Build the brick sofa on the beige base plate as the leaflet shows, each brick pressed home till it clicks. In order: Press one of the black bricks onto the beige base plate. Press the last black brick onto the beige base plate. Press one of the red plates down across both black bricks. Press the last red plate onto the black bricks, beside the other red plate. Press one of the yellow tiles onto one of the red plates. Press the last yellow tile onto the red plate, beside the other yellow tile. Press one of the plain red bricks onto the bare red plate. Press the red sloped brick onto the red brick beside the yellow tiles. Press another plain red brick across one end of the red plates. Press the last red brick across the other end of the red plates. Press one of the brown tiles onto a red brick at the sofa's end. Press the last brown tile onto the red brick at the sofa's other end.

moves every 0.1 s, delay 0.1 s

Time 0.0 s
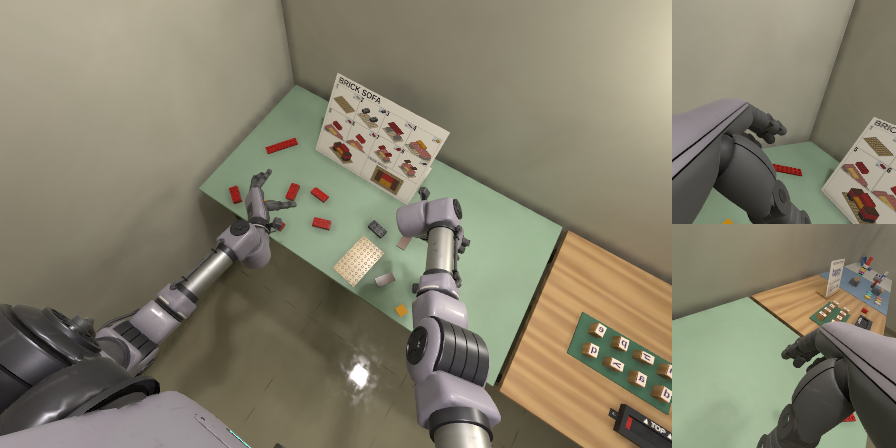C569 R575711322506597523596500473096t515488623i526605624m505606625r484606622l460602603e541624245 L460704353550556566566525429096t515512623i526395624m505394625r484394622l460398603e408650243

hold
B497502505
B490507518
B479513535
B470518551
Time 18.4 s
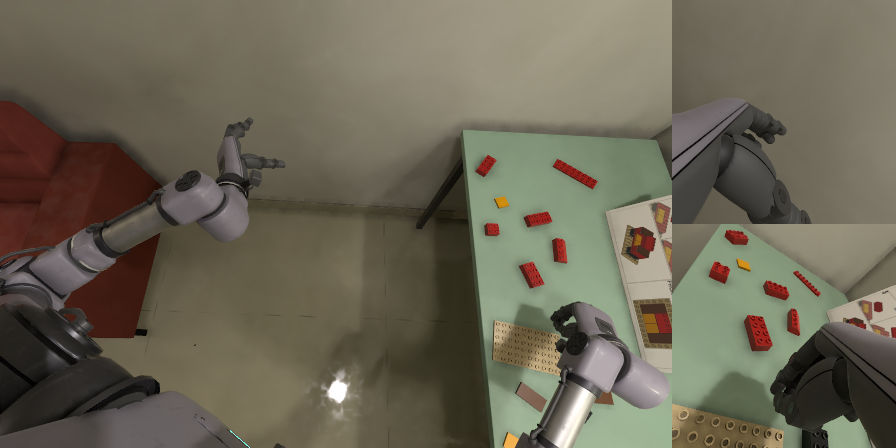C569 R632695262500600500546500589000t514543621i521554626m505552627r488541560l473539554e565649183 L460649353550556566566525429096t515512623i526394624m505394625r484394622l460398603e379626266

Ri500499499
R500500498500499500500t500500501m500501500
R502499492500493500500t499488503i501510502m500511502r500500501l500499502
R505498483500486500500t499469504i502523503m500527503r500499504l500499504
R508497471500476500500t500460501i503533500m500535500r500499505l500499504
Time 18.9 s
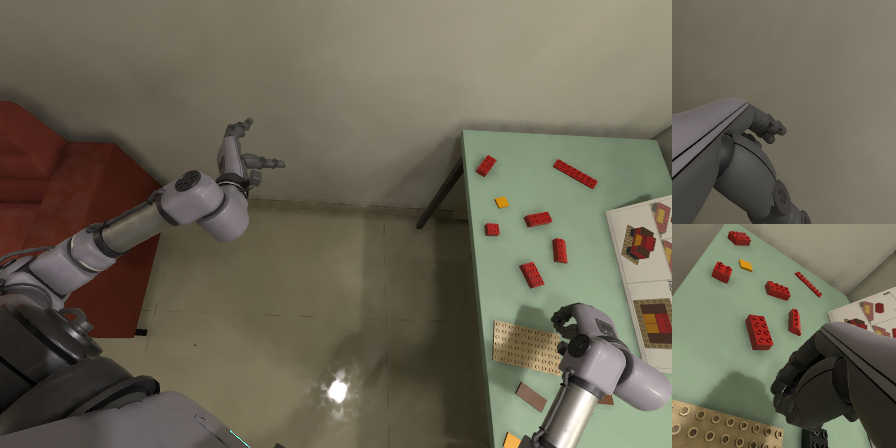C568 R632695261500600500542500591000t513541622i521556626m505554627r489541561l473539555e566648181 L459649353550556566566525429096t515512623i526394624m505394625r484394622l460398603e379626266

R510498461500468500500t501469499i502524499m500525498l500500503
R511498456500464500500i502516498m500516497r500500502l500500502
R512498453500462501500t501495500
R512498454500462501500m500503499
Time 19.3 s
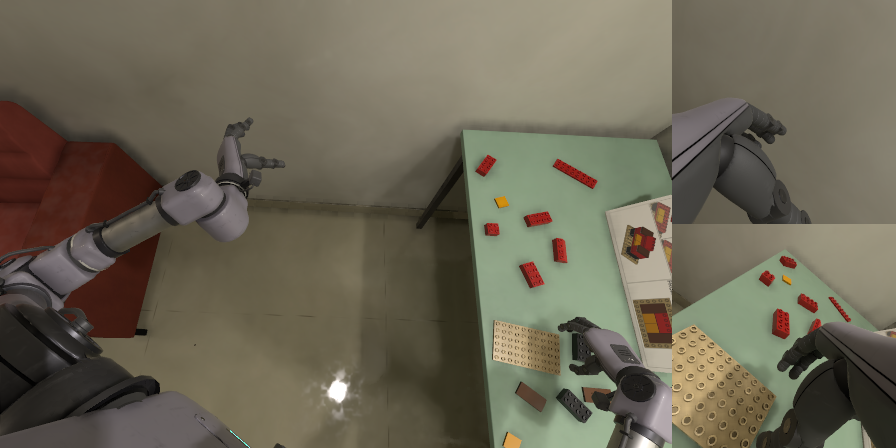C569 R636694246501600500501500600071t514502624i524588626m505588626r489540566l473538559e579640167 L460649353550556566566525429096t515512623i526394624m505394625r484394622l460398603e379626266

R511498456500463501500
R509499461500467501500
R508499468500473501500
R506499477500480501500t501501500
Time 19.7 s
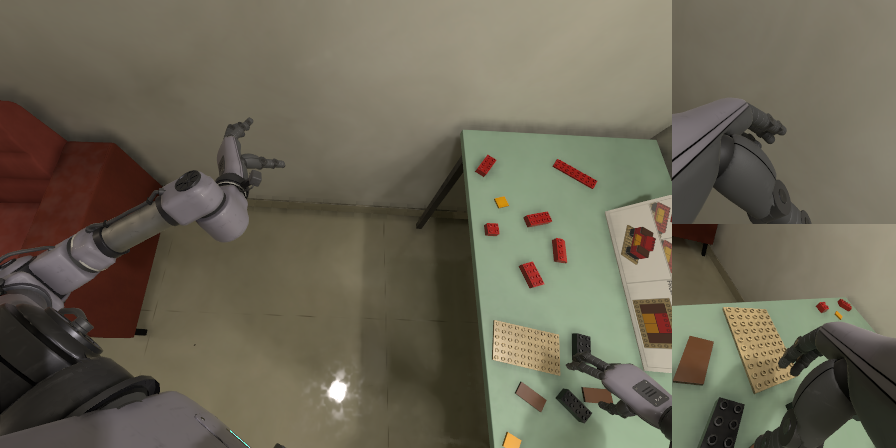C569 R641694227500600500450500587075t514501624i525591626m505591625r489540566l473538560e591630163 L460649353550556566566525429096t515512623i526394624m505394625r484394622l460398603e379626266

R503500486500488500500
R501501493499494500500t501501500
hold
hold
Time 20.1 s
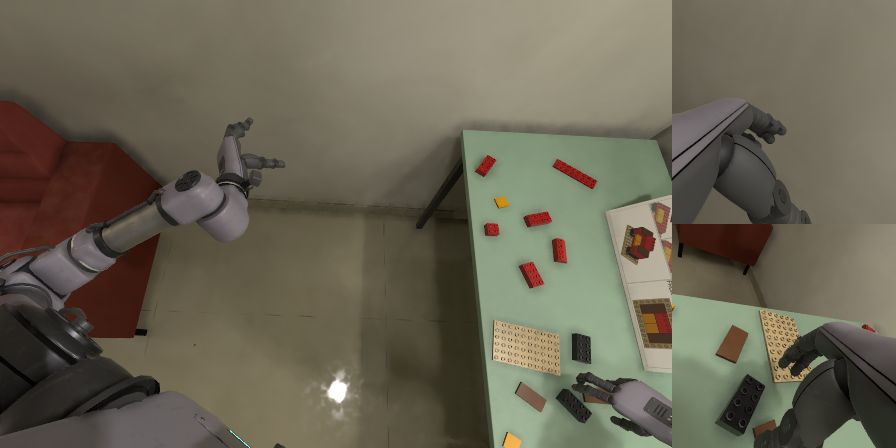C569 R643694220500600500434500575074t515502624i525591626m505591625r489540566l473538560e594628165 L460649353550556566566525429096t515512623i526394624m505394625r484394622l460398603e379626266

hold
R495507494
R491515489
R490522488
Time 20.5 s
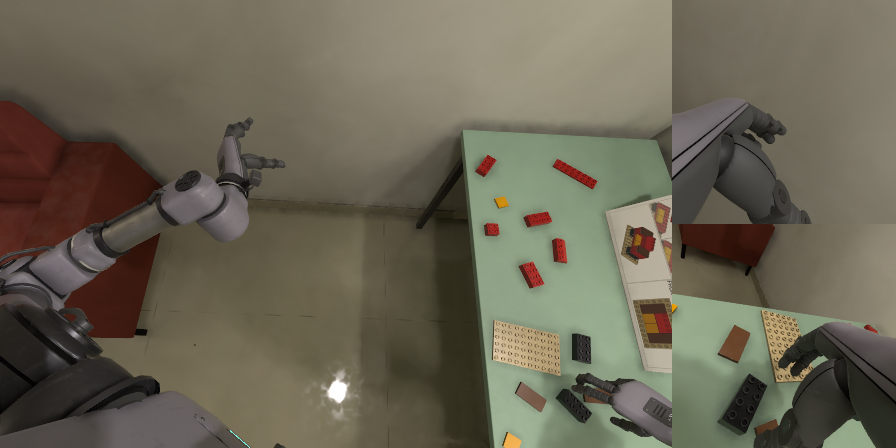C568 R642695220500600500433500575074t515502624i525591626m505591625r489540566l473538560e593628165 L460649353550556566566525429096t515512623i526394624m505394625r484394622l460398603e379626266

R493524492
R497520497
R500513500
hold
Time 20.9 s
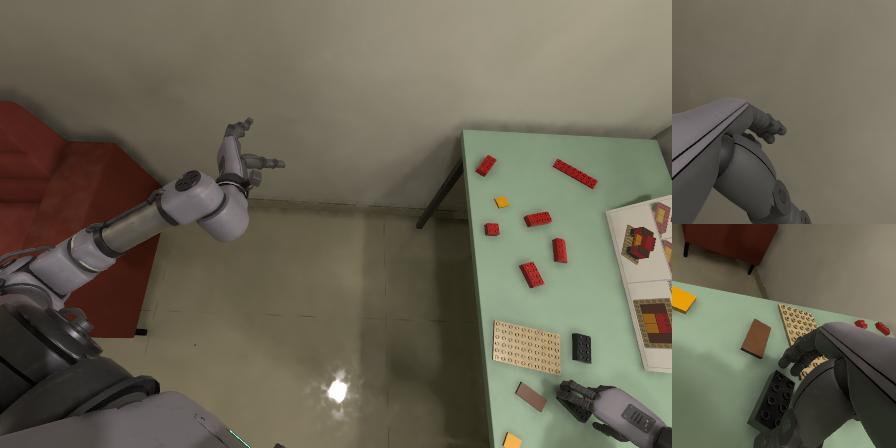C569 R639704216500600500434500575074t515502624i525591626m505591625r489540566l473538560e591631165 L459649353550556566566525429096t515512623i526394624m505394625r484394622l460398603e379626266

R500502500
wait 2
Rt500502500m500498500
Rt500506500i500497500m500495500
hold
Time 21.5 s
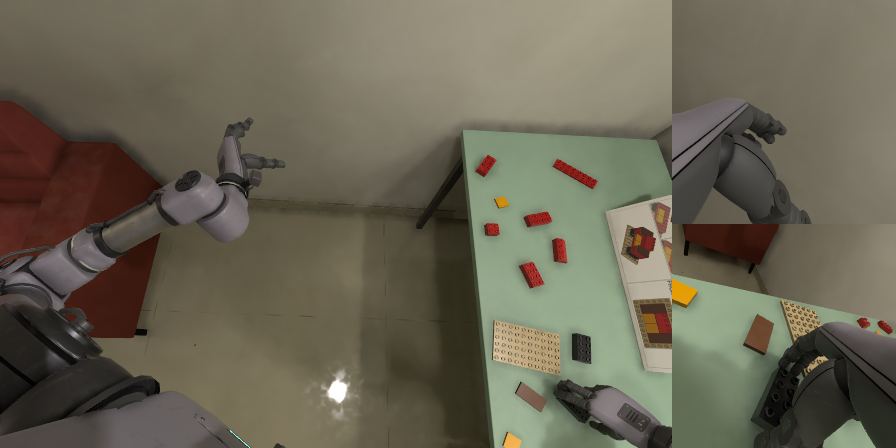C569 R639706216500600500433500575073t515503624i525591626m505590625r489540566l473538560e591631166 L460649353550556566566525429096t515512623i526394624m505394625r484394622l460398603e379626266

Rt500505500m500495500
Rt500505500i500497500m500495500
Rt500505500i500497500m500495500
Rt500499500i500497500m500500499
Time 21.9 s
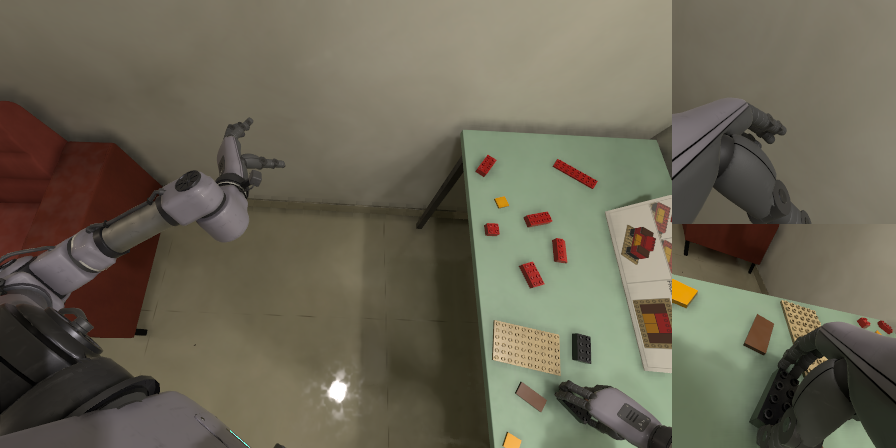C569 R639706216500600500433500575062t515509624i524587626m505585626r489540566l473538560e591631166 L460649353550556566566525429096t515512623i526394624m505394625r484394622l460398603e379626266

Rt500499500i500496500
hold
Rt500501500i500501499
Rt501517499i500495500m500493500r500500499l500500499
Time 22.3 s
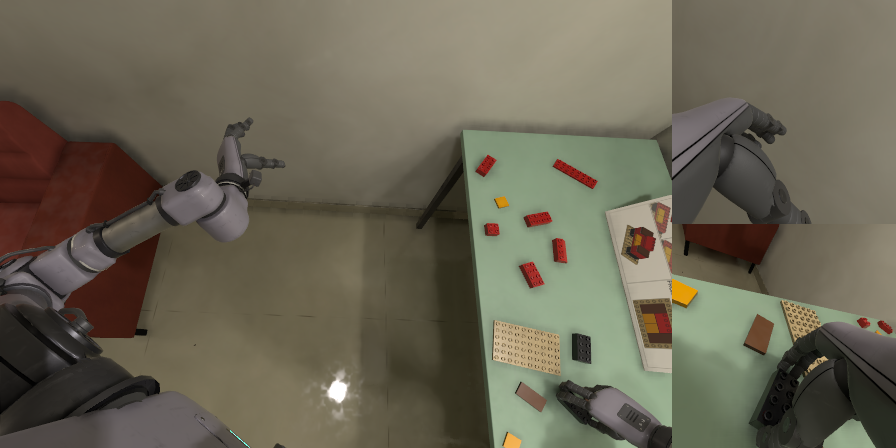C569 R639705216500600500433500575063t515507624i524584626m505585625r489540566l473538560e591631166 L460649353550556566566525429096t515512623i526394624m505394625r484394622l460398603e379626266

Rt502533495i499487499m500485498r500500497l500500497
R500499500t503542490i498479498m500480496
R500494500m500479495r500500497
R500488500t504541488i498477496m500477494r500500497l500500498
